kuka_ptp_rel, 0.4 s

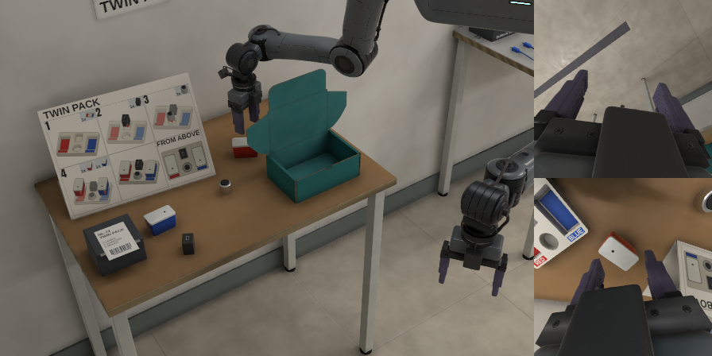R joints -15 5 103 78 -74 -76 -105, -60 -612 125, 0 0 -100, 97 -25 0, 58. L joints -1 1 -29 94 11 -93 19, 385 73 162, 0 0 -100, 0 -100 0, 94. Torso joints 681. Base. Camera 1417 94 1203, -72 -32 -62, -37 93 -5

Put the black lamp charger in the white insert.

R: PTP_REL {A1 8.84, A2 1.66, A3 -5.36, A4 2.38, A5 9.46, A6 -8.49, A7 7.89}
L: PTP_REL {A1 -0.02, A2 -0.02, A3 -0.01, A4 -0.08, A5 0.00, A6 0.09, A7 0.00}
